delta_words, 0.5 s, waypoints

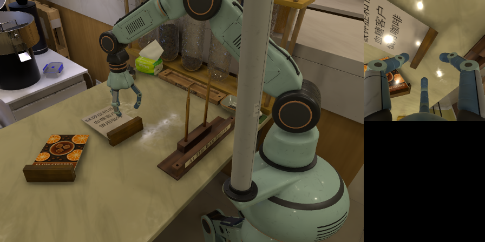R -198 608 833, 5 99 -11, 71 -12 -70, 72, tips 0 -44 146, 38 22 146, -38 22 146. Base. Camera 749, 2 63 78, 100 -3 0

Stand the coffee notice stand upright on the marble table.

R left 1 down 34 near 5 ccw 2t500500500i501501500m499501500 B500500500
